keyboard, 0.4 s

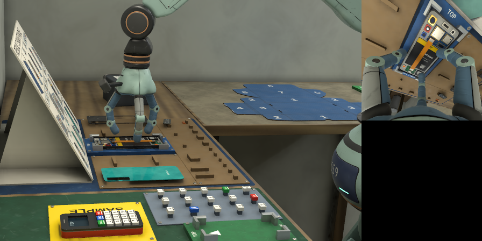R -87 395 1336, -1 100 -1, -26 1 97, 71, tips 0 -44 147, 37 21 147, -38 22 147. Base. Camera 435, 1 26 96, 100 -6 0

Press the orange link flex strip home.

> d7 r7 s13 k2 q22 j2 z5 index -1 0 0 middle 0 -1 0
